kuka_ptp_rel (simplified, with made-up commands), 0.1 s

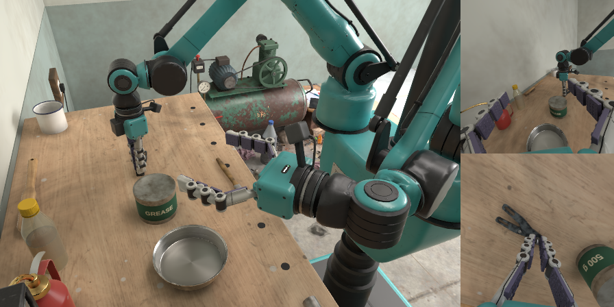R joints 7 45 134 0 90 -24, 617 -247 30, 0 0 -100, -30 95 0, 10. L joints 23 19 152 86 75 94, 532 120 291, 61 -79 -7, -79 -62 5, 116. Torso joints 197. Camera 649 543 619, -28 -76 -59, -94 35 1

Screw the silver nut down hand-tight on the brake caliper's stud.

R: PTP_REL {A1 0.00, A2 -0.01, A3 0.01, A4 -0.01, A5 -0.02, A6 11.39}
R: GRIP(7.6)
